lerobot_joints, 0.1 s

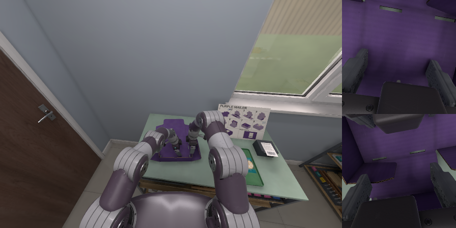R joints -4 51 23 78 -1 29 -85, 499 -162 88, -2 -1 -100, 100 -1 -2, 94. L joints -22 68 35 37 33 37 -95, 516 -77 19, 0 -35 -94, -100 2 0, 93. Torso joints 761. Base. Camera 23 -1 883, 73 -1 -69, -1 -100 0
{"right_j1.pos": -3.6, "right_j2.pos": 51.1, "right_j3.pos": 23.0, "right_j4.pos": 77.8, "right_j5.pos": -0.6, "right_j6.pos": 29.1, "right_j7.pos": -85.3, "right_grip.pos": 100, "left_j1.pos": -22.5, "left_j2.pos": 68.1, "left_j3.pos": 34.8, "left_j4.pos": 37.4, "left_j5.pos": 32.8, "left_j6.pos": 36.5, "left_j7.pos": -94.7, "left_grip.pos": 99, "t1.pos": 761.4, "forward.pos": 0.0, "left.pos": 0.0, "turn_left.pos": 0.0}

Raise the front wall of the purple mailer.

{"right_j1.pos": -3.5, "right_j2.pos": 52.6, "right_j3.pos": 23.1, "right_j4.pos": 76.6, "right_j5.pos": -0.6, "right_j6.pos": 27.7, "right_j7.pos": -85.3, "right_grip.pos": 100, "left_j1.pos": -22.6, "left_j2.pos": 69.3, "left_j3.pos": 34.8, "left_j4.pos": 36.8, "left_j5.pos": 33.0, "left_j6.pos": 36.1, "left_j7.pos": -95.3, "left_grip.pos": 100, "t1.pos": 760.4, "forward.pos": -0.1, "left.pos": 0.0, "turn_left.pos": 0.0}
